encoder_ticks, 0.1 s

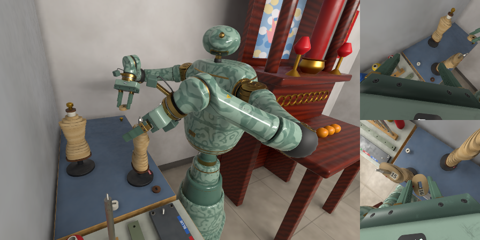R joints 78 44 -58 116 112 -108 56, 473 -139 1159, 32 32 -89, 70 -71 0, 38. L joints 81 64 -57 103 121 -74 8, 537 245 1237, 49 -59 -64, -77 -64 1, 99. Torso joints 405. Base. Camera 696 691 1485, -51 -76 -42, -85 52 8
2934,2547,1386,3369,3323,824,2686,38,2972,2772,1395,3224,3420,1210,2136,99,405,0,0,2048

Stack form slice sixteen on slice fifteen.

2949,2491,1392,3319,3370,814,2578,34,2971,2772,1395,3224,3421,1210,2136,99,405,0,0,2048
